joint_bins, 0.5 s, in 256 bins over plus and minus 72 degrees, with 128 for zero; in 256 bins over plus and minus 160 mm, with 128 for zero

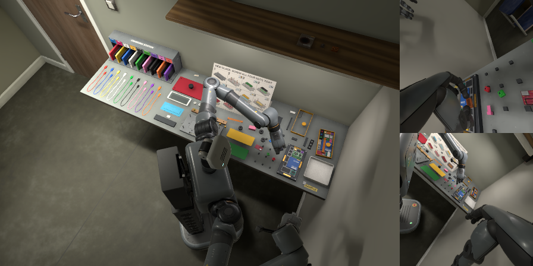R joints 95 141 -62 125 -44 91 144, 276 -317 1179, -4 -24 -97, 65 73 -21, 96, tips 17 -13 122, 29 106 123, 6 107 125, -18 107 121. L joints 27 82 -33 137 91 -47 -50, 470 144 889, 40 -5 -92, 11 99 -1, 6, tips 17 -29 108, 25 -60 109, 6 -44 66, -13 -41 59. Torso joints 578. Base. Camera 14 -427 2304, 2 48 -88, 98 -20 -8

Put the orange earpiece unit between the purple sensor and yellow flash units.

128 128 128 128 128 128 128 255 128 128 128 128 128 128 128 128 128 128 128 128 146 105 113 108 99 110 195 0 128 128 128 128 128 128 128 128 128 128 128 128 128 128 128 128
